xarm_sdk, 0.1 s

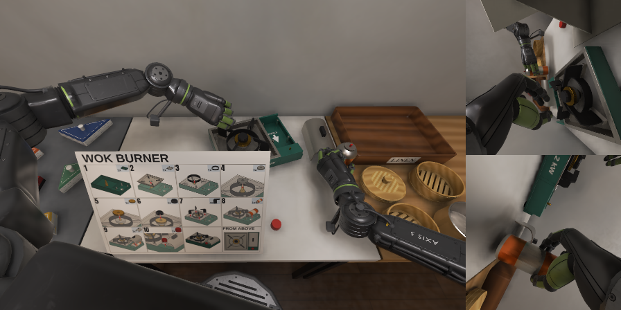R 535 -200 103, 85 -47 -25, 49 87 1, 50, tips 16 14 124, 24 78 125, 6 79 125, -10 40 62, -21 39 56. L 547 166 168, 61 -37 -71, 50 86 -2, 16, tips 15 -31 124, 23 -63 125, 6 -62 125, -10 -41 66, -21 -39 60. Base. Head 15 53. Camera 96 19 612, 58 16 -80, 26 -97 0
right.set_servo_cartesian([535.4, -200.4, 102.5, 178.8, 75.7, 149.7])
right.set_gripper_position(439)
right.move_thumb(15.6, 13.9, 124.3)
right.move_index(23.6, 78.4, 125.4)
right.move_middle(6.4, 78.6, 125.0)
right.move_ring(-9.7, 39.9, 61.9)
right.move_little(-20.6, 38.9, 56.1)
left.set_servo_cartesian([546.7, 165.5, 167.6, -178.5, 45.0, 150.8])
left.set_gripper_position(145)
left.move_thumb(14.9, -31.1, 124.4)
left.move_index(23.2, -62.8, 125.1)
left.move_middle(6.0, -62.1, 125.0)
left.move_ring(-10.2, -40.7, 65.8)
left.move_little(-21.4, -39.4, 59.6)
base.move(0.0, 0.0, 0.0)
head.move(15.1, 52.8)

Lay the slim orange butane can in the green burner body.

right.set_servo_cartesian([537.0, -197.1, 119.3, 181.9, 71.4, 146.6])
right.set_gripper_position(309)
right.move_thumb(17.3, 43.8, 118.2)
right.move_index(22.4, 62.6, 122.4)
right.move_middle(5.5, 63.8, 121.2)
right.move_ring(-9.7, 39.9, 58.9)
right.move_little(-19.8, 38.8, 54.2)
left.set_servo_cartesian([546.4, 165.6, 167.7, -178.5, 45.1, 150.9])
left.set_gripper_position(143)
left.move_thumb(15.0, -30.7, 124.5)
left.move_index(23.5, -63.6, 125.2)
left.move_middle(6.0, -62.0, 125.1)
left.move_ring(-10.2, -40.7, 65.4)
left.move_little(-20.8, -39.1, 59.3)
